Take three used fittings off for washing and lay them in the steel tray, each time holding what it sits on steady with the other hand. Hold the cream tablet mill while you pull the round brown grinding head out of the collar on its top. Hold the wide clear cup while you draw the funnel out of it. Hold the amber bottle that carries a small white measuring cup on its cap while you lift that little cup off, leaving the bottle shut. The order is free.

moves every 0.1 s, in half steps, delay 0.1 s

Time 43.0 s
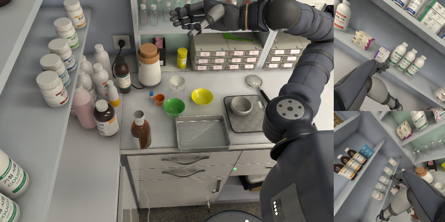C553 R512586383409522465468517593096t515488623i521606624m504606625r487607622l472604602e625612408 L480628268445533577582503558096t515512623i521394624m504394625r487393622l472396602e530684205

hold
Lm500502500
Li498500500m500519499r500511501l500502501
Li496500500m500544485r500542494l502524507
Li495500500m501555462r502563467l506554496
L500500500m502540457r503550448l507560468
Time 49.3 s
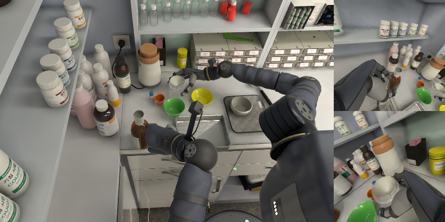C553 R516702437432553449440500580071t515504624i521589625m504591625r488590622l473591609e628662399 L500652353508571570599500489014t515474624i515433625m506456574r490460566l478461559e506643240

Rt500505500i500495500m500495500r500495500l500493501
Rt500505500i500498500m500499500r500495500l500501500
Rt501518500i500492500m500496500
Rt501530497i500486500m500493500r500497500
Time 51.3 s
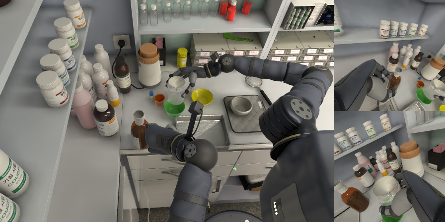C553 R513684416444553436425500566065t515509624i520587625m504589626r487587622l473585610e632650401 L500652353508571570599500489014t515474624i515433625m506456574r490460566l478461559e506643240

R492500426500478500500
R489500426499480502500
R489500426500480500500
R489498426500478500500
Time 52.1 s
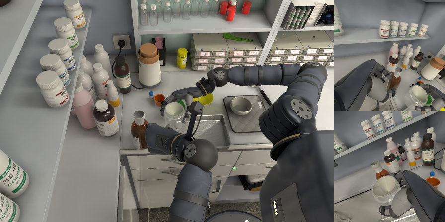C553 R510684381468553421407500537065t515508624i520587625m504589626r487587622l473585610e627649405 L500652353508571570599500489014t515474624i515433625m506456574r490460566l478461559e506643240

R492500426500478500500 L504522509e499494502
R490500429500480500500 L506540519e499490506
R492500439500484500500 L507544522e500488509
R493498453500486500500 L505538516e499486506
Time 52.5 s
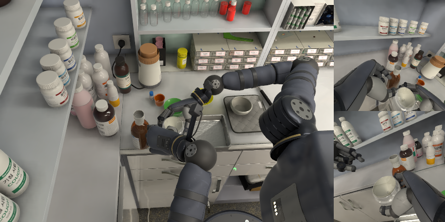C553 R509684367479553418403500525065t514508624i521587625m504589625r488587622l473585610e622648409 L500658355508571570599500489014t515474624i515433625m506456574r490460566l478461559e505642241

R497498476 L504524509e498486504
R500500491 Le499494502
Rt501532495
hold
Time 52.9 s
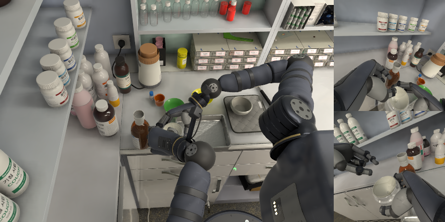C553 R509684362483553417402500520065t514508624i521587625m504589625r488587622l473585610e619647411 L501663357508571570599500489014t515474624i515433625m506456574r490460566l478461559e505640242

L502502501
L502516510
R500498500 L503530520
L503538524
L502538522
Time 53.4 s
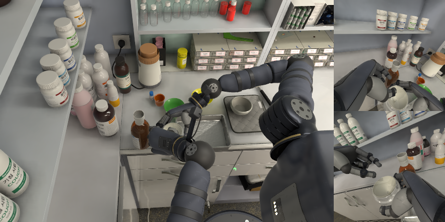C553 R509684362483553417402500520065t514508624i521587625m504589625r488587622l473585610e619647411 L501666359508571570599500489014t515474624i515433625m506456574r490460566l478461559e506642244

L503536515
Rt502532495m500489499 L502532508
L501518503
Le498494499
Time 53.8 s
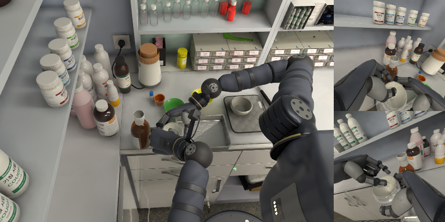C553 R509684362483553417402500520065t514508624i521587625m504589625r488587622l473585610e619647411 L502674363508571570599500489014t515474624i515433625m506456574r490460566l478461559e508647247

hold
hold
Lt500495500i500504500
Lt500494500
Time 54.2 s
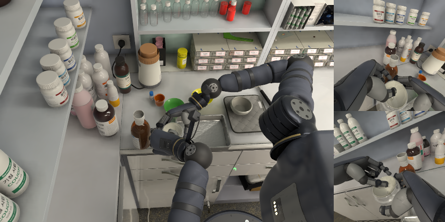C553 R509684362483553417402500520065t515508624i521587625m504589625r488587622l473585610e619647411 L502675363508571570599500489014t515474624i515433625m506457574r490460566l478461559e508646247

Lt500494500i500505500
Lt500495500i500505500
Lt500495500i500505500
Lt500495500i500505500
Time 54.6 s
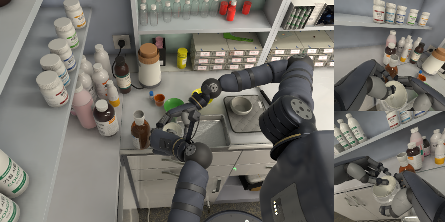C553 R509684362483553417402500520065t515508624i521587625m504589625r488587622l473585610e619647411 L502674363508571570599500489005t515467625i515439626m506457574r490460566l478461559e508646247

Lt500501500i501505500
Lt500498499i501502499
Lt500494498i501506498m500500499r500500499l501500499
Lt500488496i501509496m500500497r500500497l501500497
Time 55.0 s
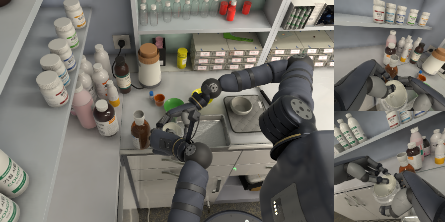C553 R509684362483553417402500520065t515508624i521587625m504589625r488587622l473585610e619647411 L502674363508571570599500489000t516465624i516442626m506457574r490460566l478461559e508646247

Lt501487496i502512496
Lt500489497i502512496m500500497r500500497l501500497
Lt499491497m500500497r500500497l501500498
Li502512495m500500497r500500497l500500498
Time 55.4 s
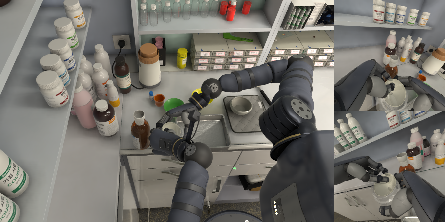C553 R509684362483553417402500520065t515508624i520587625m504589625r488587622l473585610e619647411 L502674363508571570599500489000t517461624i516443625m506456570r490460562l479461556e508646247

Lm500500497r500500497l500500498
Lm500500497r500500497l500500498
Lm500500497l500499498
Lm500500497r500499498l500499498
Lm500500497
Lm500499498r499499499l500499499
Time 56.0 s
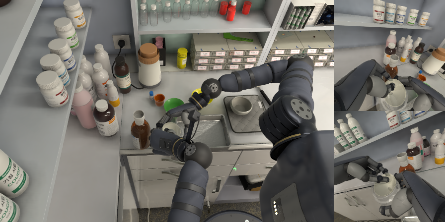C553 R509684362483553417402500520065t515508624i521587625m504589625r488587622l473585610e619647411 L502674363508571570599500489000t517461624i516443625m507456564r491459558l479460552e508646247

Lm500499498r499499499
Ll500499499
Rt503532495i500481499r500495500 Lt498491497r500499499
Lr500498499
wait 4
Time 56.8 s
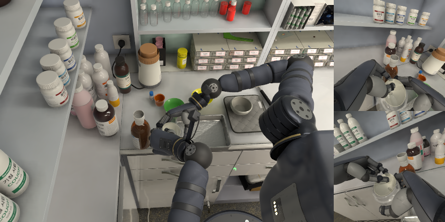C553 R509684362483553417402500520065t515508624i521587626m504589625r487587622l473585610e619647411 L502674363508571570599500489000t516461623i516443625m507455563r490457556l478459551e508646247

hold
hold
Lt498492497
Li502513495
hold
hold
hold
hold
hold
hold
Rt501532495
hold
Lt497492497
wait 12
L502496501
L502492501
L500488500
L501486498
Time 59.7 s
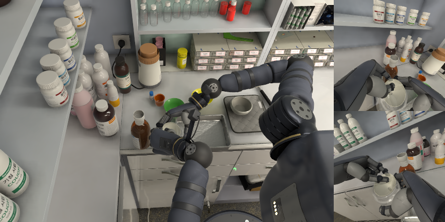C553 R509684362482553417402499520065t515508624i521587626m504589625r487587622l473585610e619647411 L502674363508571570599499490000t515461623i516443625m507455563r490457556l478459551e508646248

L501486498
L501486498t500494498i501508497
L507476499t500498500i501503499
L513464498i500502500m500500502r500500501l500500501
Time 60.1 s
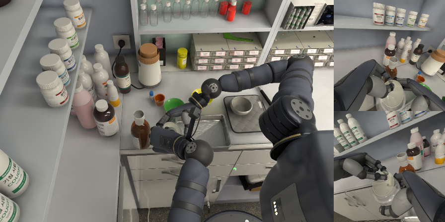C553 R509684362483553417402500520065t515508624i521587626m504589625r487587622l473585610e619647411 L502671363508571570599499489000t514461623i517447624m507455562r490457556l478459551e507644248

L517452498i500501500r500501502l500500502e495466502
L515446497t501497499i500503499m500501503e492438502
L511450497t502496499e493436501
L505460498r500500501l501501501e496448500
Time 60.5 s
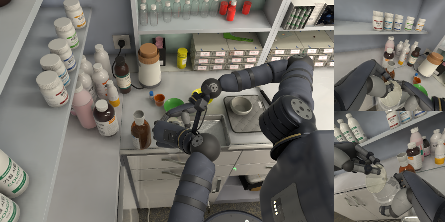C553 R509684362483553417402500520065t515508624i521587626m504589625r487587622l473585610e619647411 L505660363508571570599500490000t513461624i517447624m507456565r490458558l478459552e506633249

L500476500e498468499
Le499488497
Rt500532495r501495499 L500498500
hold
